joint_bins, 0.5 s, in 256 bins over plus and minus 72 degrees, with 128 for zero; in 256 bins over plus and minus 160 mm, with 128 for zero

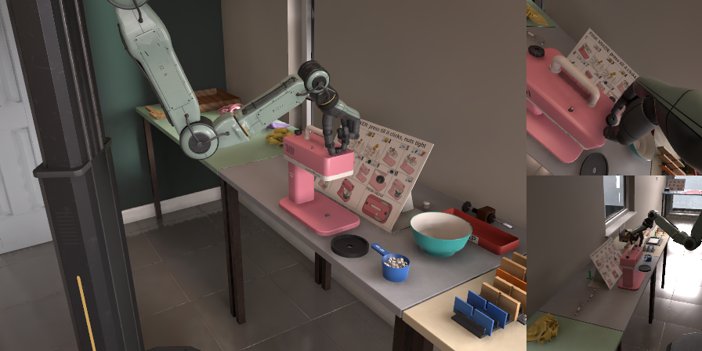R joints -10 13 108 17 -87 -25, 598 169 1071, 0 -1 -100, 77 64 0, 17, tips 19 31 149, 20 82 150, 8 51 86, -14 49 78. Torso joints 833. Base. Camera 405 -1178 1549, -2 92 -39, 100 1 -3

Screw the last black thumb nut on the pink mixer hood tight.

136 148 97 161 99 57 9 129 139 126 130 119 126 128 129 129 128 128 129 128 128 128 128
